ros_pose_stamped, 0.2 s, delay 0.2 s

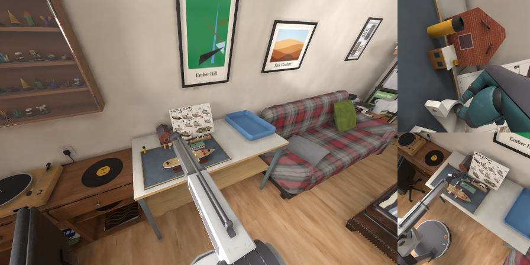R 952 1 51, 20 -54 -82, 94 35 0, 0, tips 16 42 122, 17 56 121, 6 36 83, -9 30 72, -17 30 62. Base. Camera 38 143 812, 77 -26 -58, -32 -95 0
pose: {position: {x: 0.9519, y: 0.0008, z: 0.0511}, orientation: {x: 0.545, y: 0.783, z: -0.173, w: 0.246}}
gripper: {position: 0.0000}
thumb: {thumb_x: 0.0160, thumb_y: 0.0420, thumb_z: 0.1222}
index: {index_x: 0.0171, index_y: 0.0560, index_z: 0.1210}
middle: {middle_x: 0.0063, middle_y: 0.0360, middle_z: 0.0829}
ring: {ring_x: -0.0087, ring_y: 0.0299, ring_z: 0.0719}
little: {little_x: -0.0167, little_y: 0.0304, little_z: 0.0623}
base: {forward: 0.0000, left: 0.0000, turn_left: 0.000}

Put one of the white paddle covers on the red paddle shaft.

pose: {position: {x: 0.9256, y: 0.0380, z: 0.0835}, orientation: {x: 0.445, y: 0.843, z: -0.144, w: 0.265}}
thumb: {thumb_x: 0.0164, thumb_y: 0.0583, thumb_z: 0.1160}
index: {index_x: 0.0183, index_y: 0.0437, index_z: 0.1170}
middle: {middle_x: 0.0062, middle_y: 0.0344, middle_z: 0.0783}
ring: {ring_x: -0.0085, ring_y: 0.0288, ring_z: 0.0658}
little: {little_x: -0.0161, little_y: 0.0305, little_z: 0.0580}
